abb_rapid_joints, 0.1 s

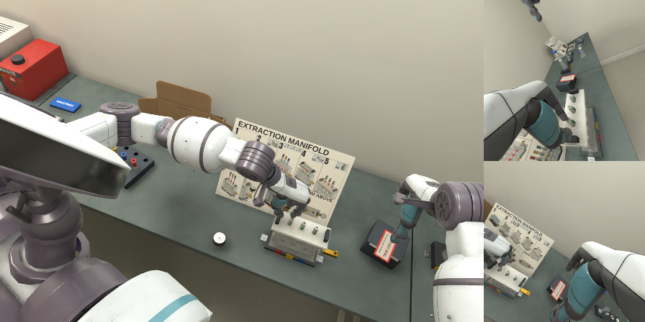R joints 83 78 -45 115 82 -73 18, 636 -404 417, 0 0 -100, 95 31 0, 59, tips 22 3 153, 21 113 155, 9 54 93. L joints 81 23 -73 113 44 -71 36, 612 -163 199, 4 -4 -100, -68 74 -5, 7, tips 21 -38 153, 23 -78 155, 8 -55 93. Torso joints 503. Camera 39 -313 1063, 56 33 -76, 61 -78 11
T_ROB_R: MoveAbsJ [82.7,78.0,-45.5,115.4,81.6,-73.4,17.6], vmax, fine, tool0;
T_ROB_R: g_MoveTo 59.5;
T_ROB_R: Set_thumb [21.6,3.5,153.3];
T_ROB_R: Set_index [21.3,112.7,154.7];
T_ROB_R: Set_middle [8.6,54.0,92.6];
T_ROB_L: MoveAbsJ [80.8,23.1,-72.7,112.5,43.9,-71.2,35.9], vmax, fine, tool0;
T_ROB_L: g_MoveTo 7.5;
T_ROB_L: Set_thumb [21.2,-38.4,152.8];
T_ROB_L: Set_index [23.4,-78.0,154.8];
T_ROB_L: Set_middle [8.3,-54.6,93.3];
Set_torso [503.2];

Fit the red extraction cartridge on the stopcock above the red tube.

T_ROB_R: MoveAbsJ [82.8,77.9,-45.5,115.5,81.5,-73.5,17.7], vmax, fine, tool0;
T_ROB_R: g_MoveTo 59.2;
T_ROB_R: Set_thumb [21.7,3.3,153.3];
T_ROB_R: Set_index [21.2,112.6,154.7];
T_ROB_R: Set_middle [8.6,54.4,92.4];
T_ROB_L: MoveAbsJ [80.9,24.9,-71.9,114.3,44.9,-71.7,35.7], vmax, fine, tool0;
T_ROB_L: g_MoveTo 14.4;
T_ROB_L: Set_thumb [21.2,-33.4,152.8];
T_ROB_L: Set_index [22.4,-82.2,154.8];
T_ROB_L: Set_middle [8.0,-53.9,92.8];
